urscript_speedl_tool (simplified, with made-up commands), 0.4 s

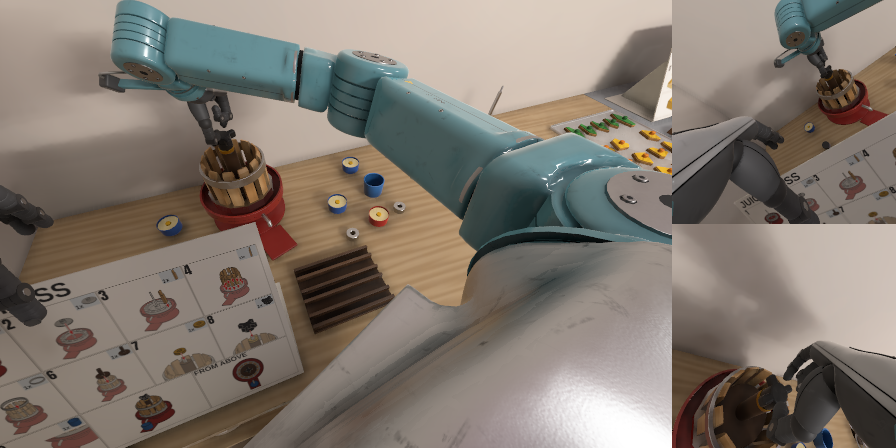R -235 319 488, 0 100 0, 15 0 99, 20, tips 12 22 107, 18 70 109, 6 45 63. L -288 222 131, -1 100 -1, 55 0 -83, 96, tips 15 12 123, 21 -106 124, 4 -106 125. Base. Head -43 52. Camera 1406, 0 78 62, 100 0 0

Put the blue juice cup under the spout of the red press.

right: speedl(in_tool([0.000, 0.000, -0.072, 0.00, 0.00, 0.00]), a=5)
right: rq_move(187)
right: set_thumb([0.007, -0.003, -0.003])
right: set_index([-0.003, 0.005, -0.001])
right: set_middle([0.000, -0.002, 0.021])
left: speedl(in_tool([0.000, 0.000, 0.000, 0.00, 0.00, 0.00]), a=5)
left: rq_move(0)
left: set_thumb([0.000, 0.000, 0.000])
left: set_index([0.000, 0.000, 0.000])
left: set_middle([0.000, 0.000, 0.000])
set_base([0.000, 0.000, 0.000])
set_head([0.00, 0.00])
